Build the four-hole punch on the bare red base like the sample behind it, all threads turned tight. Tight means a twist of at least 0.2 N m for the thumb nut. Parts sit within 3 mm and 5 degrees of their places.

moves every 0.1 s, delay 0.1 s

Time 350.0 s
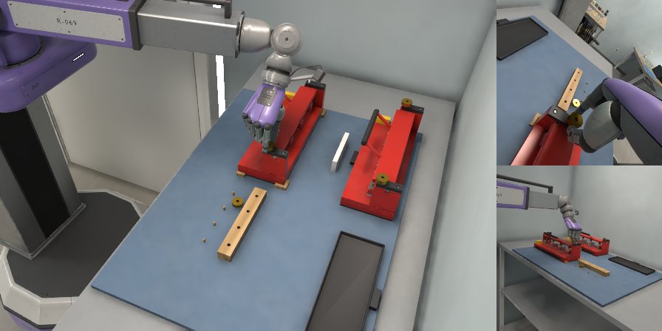C544 R513674448502600500443501418004t515530622i515565623m507533572r492529566l483531558e500622477

R500498499500519501500t505527488i501470489m500500498r499500497l501501499
R500498499500505501500t508524490i497472490m500500497
Rt509522491i500476492r500500497l501500499
R499499500t509518493i500480494m500500498l501500499
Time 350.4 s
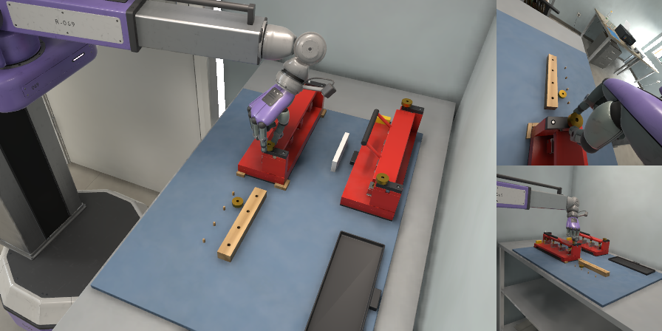C544 R513674448500600500417500444002t512531621i519564623m507533572r492529565l483531558e509622471

Rt504510497i502489498m500500499r500500499
R499499500500499500500t497502499i502497500m500500501r500500501l500500501
R499499499500490500500t496500500i502500500
R499499499501469499500t496500500
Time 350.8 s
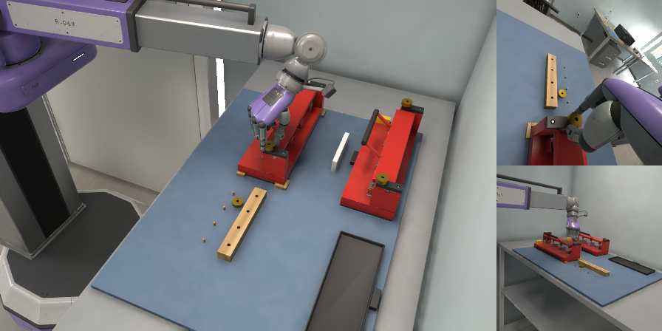C544 R513674448500600500417500444004t517530622i517566623m507533571r492529565l483531557e509622471

R499499500500450499500t498500500i501500500
R498499500500441499500t499499499i501500500
R498499500499439500500t499496499i501503500
R498499500499439499500t500492500i500506500m500501506r499500503l500500505
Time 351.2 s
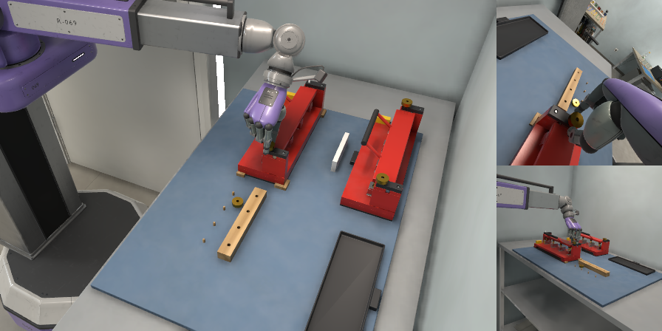C544 R513674448500600501452501412006t513529622i517568623m507533572r492529566l482531558e495622478

R498499500500440499500t501493501i498506500m499502510l500501505
R498499499500439499500t502497501i498502500m499502511r500499506l500501509
R498498499500440499500i498500499m500502508r500500506
R498498499500441498500m500502505
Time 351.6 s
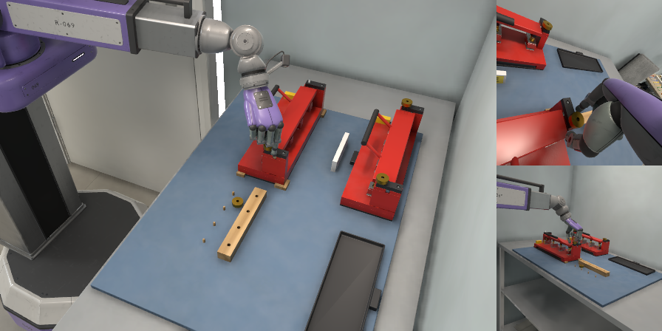C544 R513674448499600501535501406017t514522622i517574623m506534579r492529569l482531562e473622476

R498498498500442498500m500501503r500501503
R500499500501443498500i501498500r500501502l500501502
R503498503501443498500m500500501l500501502
R504498508501440499500i501497501r500501502l500501502
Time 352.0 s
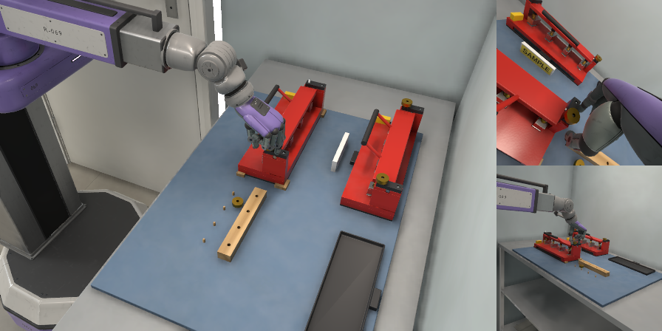C544 R512674445499600499595501470018t515522622i514575623m506536586r492530576l482532568e461622460

R504499513502438499500i502498501
R501499502501438499500i500499500
R500498498502444499500l500500501
R499498499502465500500
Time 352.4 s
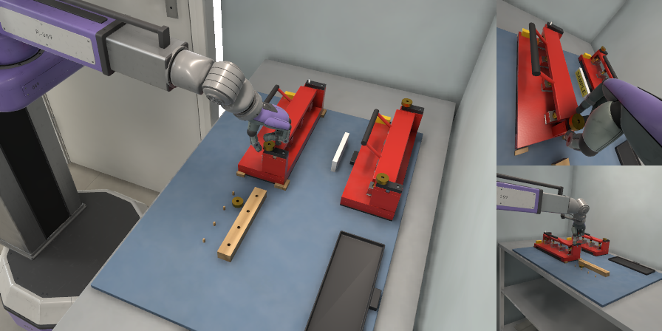C544 R513674448500600499586501552017t515522622i515572623m506536586r492531578l482533569e469622443

R498499499501486500500i500501500
R498499500
hold
Rt500501500i500498500
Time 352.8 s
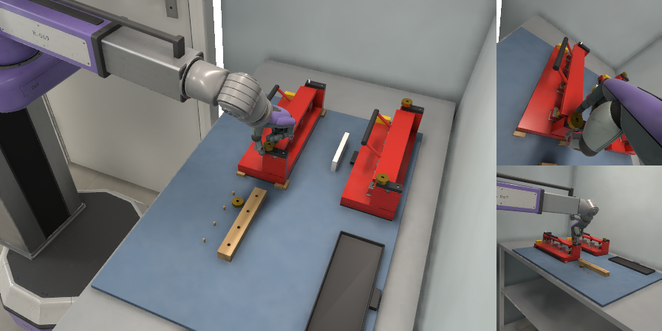C544 R513674448501600500566499575017t515522622i515573623m506536586r492531578l482532570e475622436

Rt500504500i500491499
R499499500500501501500t500506500i500490499
hold
R499499500500502500500t500505500i500501500
R498499500t500505500
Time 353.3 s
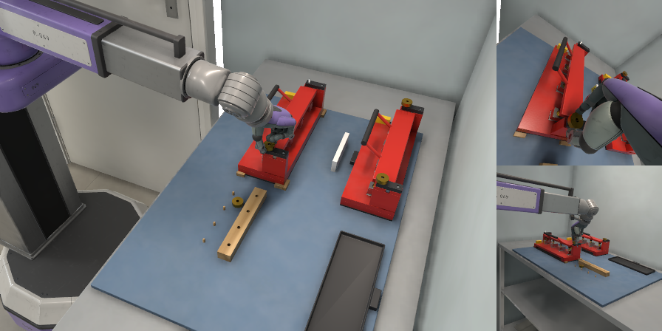C544 R513674448500600500566500575009t515527622i515566623m506536586r492531578l482532570e475622436

Rt500501500i500499500
R499499500500501500500t501513496i502484497m500499498r500500498l501500499
R499499500500502500500t504525489i505471491m500498496r500499496l501499496
Rt505533483i507465486m500498496r500499496l502499496
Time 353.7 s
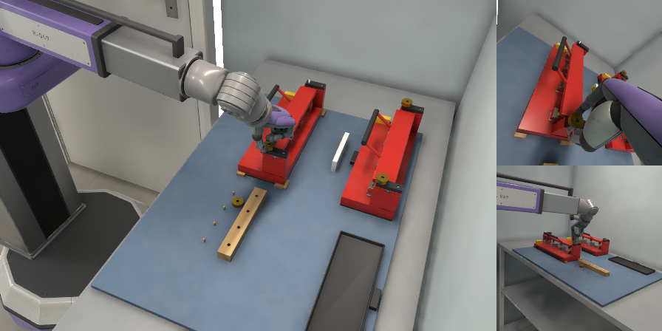C544 R513674448500600500568500574006t514530622i515566623m506536586r492531578l482532570e475622437

R498499500500502500500m500498496r500499496l502499496
R498499500500515500500t505533484i506465486m500498496r500499496l502500496
R499499500500534500500m500499496r500499496l501499496
R498499500500549500500m500499496r500499496l501499496
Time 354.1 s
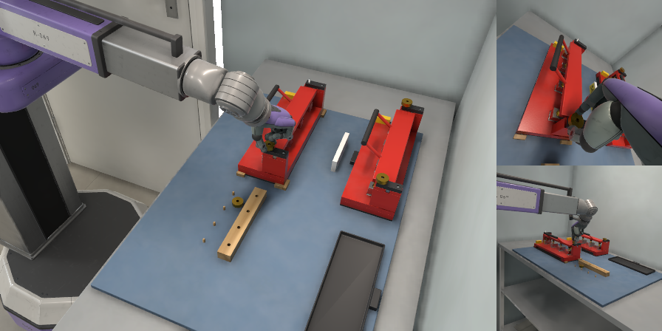C544 R513674448500600500574500568002t514531622i515564622m506533581r492530573l483531564e473622438

R498499500500554500500m500499496r500499496l500499496
R499499500500555499500m500499496r500499496
R499499500499554499500t506532484m500499496r500499496l500500498
R499498500499541499500
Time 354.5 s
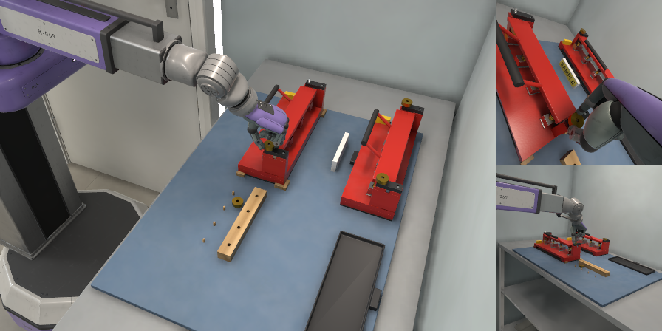C544 R513674448499600501600501503002t514531622i515565623m507532576r492528569l484530559e463622453

R499498500499520499500m500500497r500500497l500501499
hold
hold
R499499500500503500500m500500497r500501498l501500500
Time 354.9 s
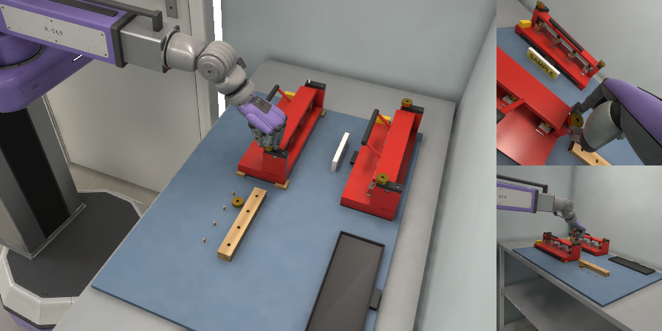C544 R513674448501600500594499466002t514531622i515565623m507532573r492528566l483531557e462622462

R499499500500517500500
R499499500500532501500
R499499500500541501500
R499499500500543500500
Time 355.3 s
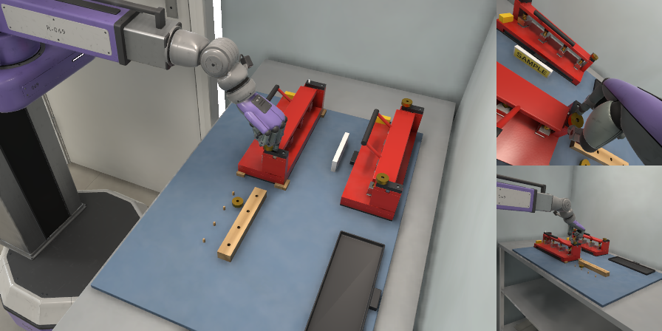C544 R513674448501600500588500453002t514531622i515565623m507532570r493528565l484531557e464622467

R499499500500543500500
R499499500499540500500
R499498500499526501500
R499498500500511501500
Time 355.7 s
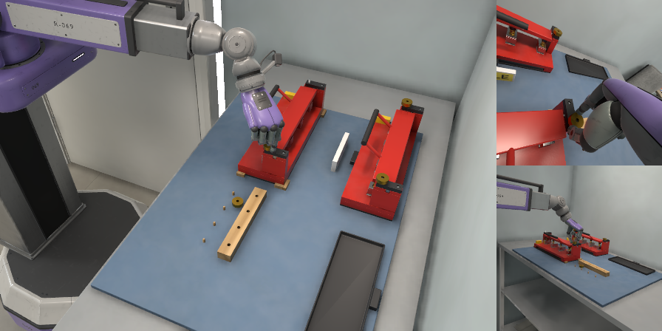C544 R513674448501600500541500409002t514531622i515565623m507532570r493529565l484531557e473622476

R498499500
hold
R498499500500500500500
R498499500500510500500
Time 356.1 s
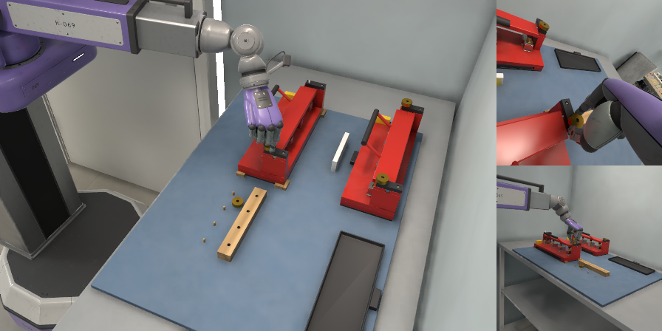C544 R513674448500600500532500405002t514531622i515565623m507532570r493529565l484531557e476622478

R498499500500528500500
R499499500500542500500
R499499500500547500500
R499499500501547501500
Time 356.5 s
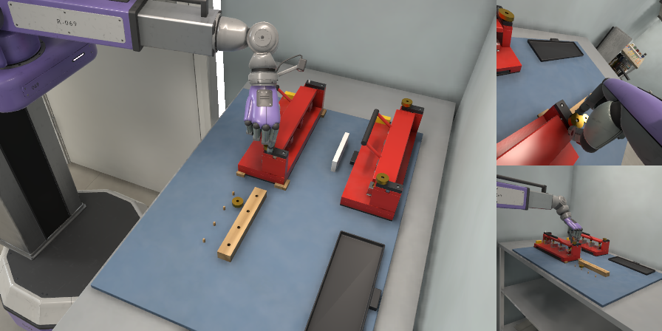C544 R514674448501600500491500400002t513531622i515565623m507532570r493529565l484531557e484622480

R498499500501547501500t509532484r499500498
R498499501500538501500
R498499501500520501500
Rt514532484
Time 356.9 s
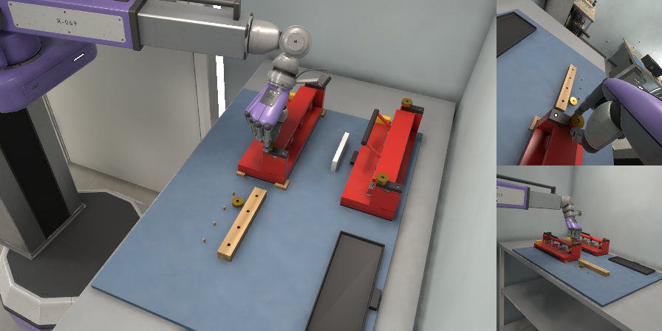C544 R514674448501600499439500421001t509532621i516564623m507532570r492528565l483531557e501622477

hold
hold
R498499501501517500500
R498499501501531500500t516533483
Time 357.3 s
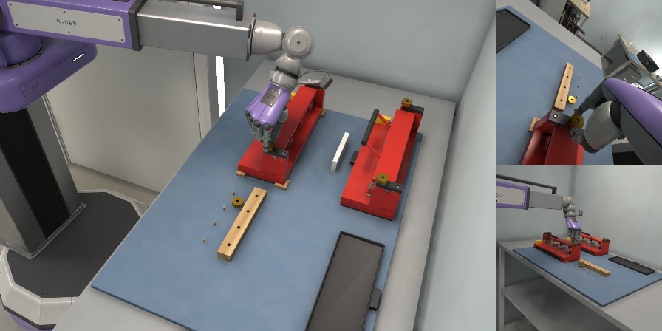C544 R514674448500600499436500423001t509531621i516564623m507532570r492528565l483531557e503622476

R499499501501525500500
R498499501501511500500
hold
R499499502
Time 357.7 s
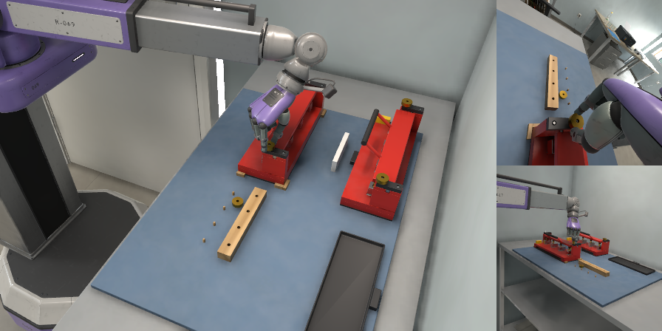C544 R513674448500600500418500443002t509531621i517564623m507532570r492528565l483531557e509622471

Rt518534483
Rt510518494i501482495r500500499
Rt499500500i500499500r500500499l500500499
Rt500499500i500501500r499500500l499500500
Rr499500500l500500501
R499496500t501499500i500499500r500500501l501500501
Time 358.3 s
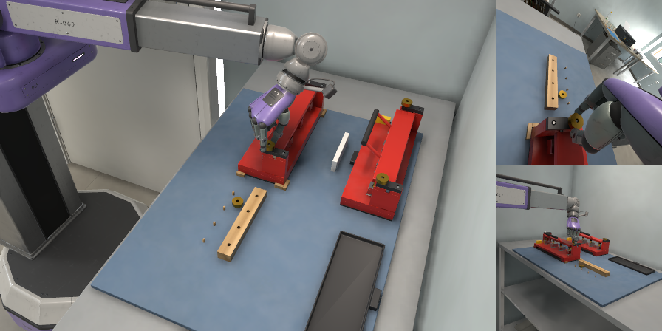C544 R513674448500600500417500443004t508530622i517566623m507532570r492528564l483531556e509622471

R500491500t500498500i500499500r501500500l501500500
R499486500t501495500i500503500m500500501l501500501
R499484500t503493500i499507500m500500503r500500503l500500502
R499487499t505492500i499509500m500502510r499502509l500500508
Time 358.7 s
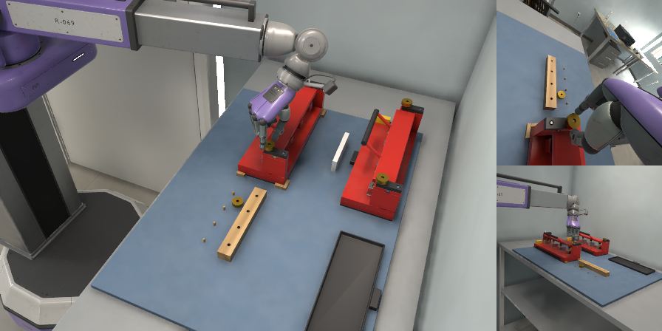C544 R514671448500600500417500444007t509528622i517568623m507532570r492528565l483531557e509620471

R499493499i499505500m500501507l499500506
Rt503498500i499501500m500503511r499501505l499501509
Rr500502505l499502507
Rm499503506r500501503l500501503
